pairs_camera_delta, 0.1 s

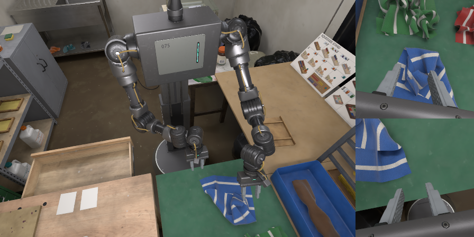R 101 253 993, 10 83 55, -98 17 -9, 40. L 322 343 845, 8 93 35, -99 11 -4, 50. Base. Camera 1864, -4 -63 -77

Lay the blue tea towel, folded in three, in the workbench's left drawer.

R: position x=+4 y=+5 z=+2 rotation rx=+0.5 ry=-0.6 rz=-0.5 grip=+4 | L: position x=+9 y=-18 z=+16 rotation rx=+3.9 ry=+1.6 rz=+2.1
